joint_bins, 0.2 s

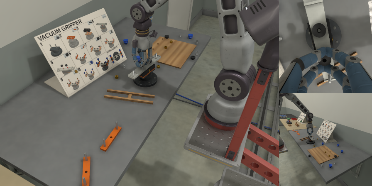R joints 6 12 123 0 45 -168, 711 -42 119, 0 0 -100, -95 31 0, 0, tips 19 -3 146, 18 4 146, -18 0 145, -18 -6 146. Torso joints 379. Base. Camera 270 809 750, 36 -67 -65, -88 -47 0

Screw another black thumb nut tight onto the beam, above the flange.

128 130 129 128 125 128 1 128 128 128 128 128 128 128 128 128 128 128 128 128 128 128 128
